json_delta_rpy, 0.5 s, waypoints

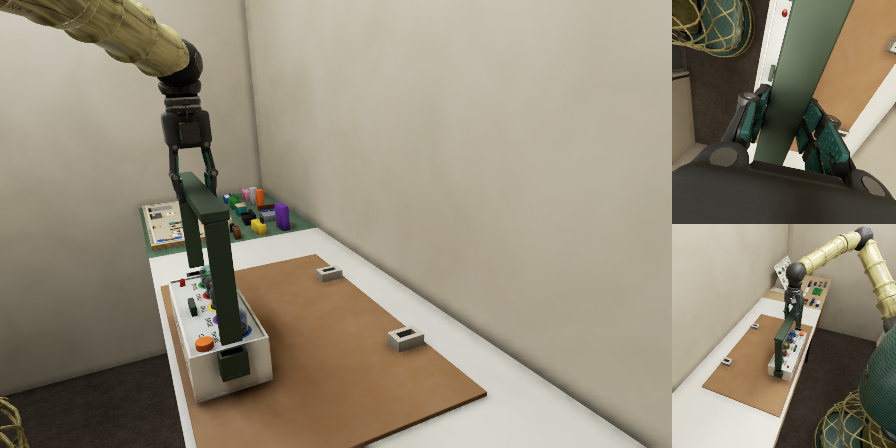R 601 -190 353, 0 -1 -100, 100 -7 0, 43. Base. Camera 436 -1068 538, 45 84 -30, 87 -48 -5

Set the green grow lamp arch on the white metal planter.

{"arm": {"position": {"x": -0.4, "y": 0.2, "z": -16.9}, "grip": 0.30}, "base": {"forward": 0.1, "left": 0.0, "turn_left": 0.0}}
